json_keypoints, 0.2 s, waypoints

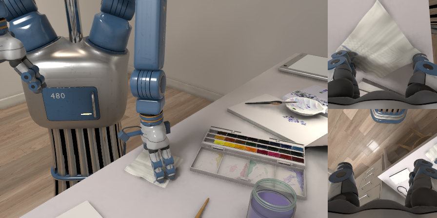R 435 -65 238, 0 0 -100, 0 100 0, 115, tips 0 -72 116, 15 70 117, -15 70 117. L 449 278 20, -1 7 -100, -95 -30 -1, 115, tips 0 71 115, 15 -73 117, -15 -71 117. Camera 1077 258 490, -89 6 -46, 6 100 0
{"right": {"points": [435.6, -65.2, 358.2, 435.5, -132.5, 238.2, 435.5, 2.1, 238.2], "thumb": [0.0, -71.6, 115.8], "index": [15.2, 70.4, 117.4], "middle": [-15.2, 70.4, 117.4]}, "left": {"points": [449.8, 269.8, 139.7, 384.5, 257.6, 19.2, 512.9, 297.9, 20.7], "thumb": [0.0, 71.5, 115.0], "index": [14.9, -72.9, 116.6], "middle": [-15.2, -70.6, 117.5]}}

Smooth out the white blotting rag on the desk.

{"right": {"points": [435.6, -65.1, 357.8, 435.5, -132.4, 237.8, 435.5, 2.2, 237.8]}, "left": {"points": [432.1, 264.9, 138.2, 365.8, 262.2, 17.7, 498.5, 284.8, 19.3], "thumb": [0.0, 66.0, 117.5], "index": [15.4, -69.9, 117.8], "middle": [-15.2, -70.4, 117.3]}}
